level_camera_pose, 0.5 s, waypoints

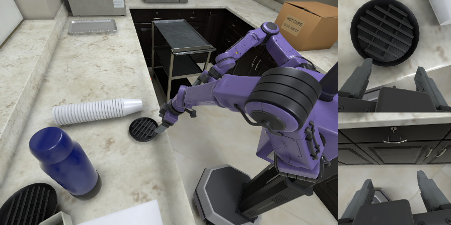R 178 557 639, -52 82 -23, -41 0 91, 77. L 1 585 468, -43 90 12, 17 -6 98, 77. Camera 636, 5 74 67, 100 -7 0
R545639410448582477459500591077 L500646367457590512517494598077

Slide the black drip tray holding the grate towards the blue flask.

R544639409448582476459500591077 L501646372460591491474498597077
